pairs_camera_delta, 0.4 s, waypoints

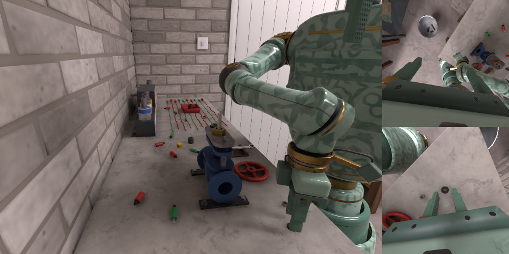R 204 178 395, -1 94 35, -29 33 -90, 32. L 198 -81 155, 0 94 35, -48 -31 82, 110. Base. Camera 334, 0 -94 -35

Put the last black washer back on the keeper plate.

R: position x=+1 y=+15 z=+5 rotation rx=-0.1 ry=+0.0 rz=+0.1 | L: position x=+0 y=+0 z=+0 | base forward=+0 left=+0 turn_left=+0.0
